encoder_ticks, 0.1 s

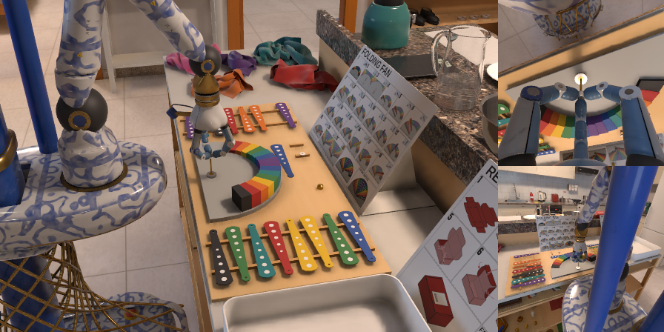R joints 3 6 5 139 -1 36 -38, 345 7 880, 0 0 -100, 77 64 0, 10, tips 0 -13 132, 12 6 132, -11 6 132. Torso joints 482. Base. Camera 216 -1170 1573, 16 84 -52, 98 -20 -2
2083,2112,2102,3629,2039,2454,1621,10,0,-13,132,12,6,132,-11,6,132,482,0,0,2048

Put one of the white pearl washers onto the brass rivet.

2084,2115,2101,3631,2038,2449,1620,0,0,-10,130,7,4,129,-6,3,129,482,0,0,2048
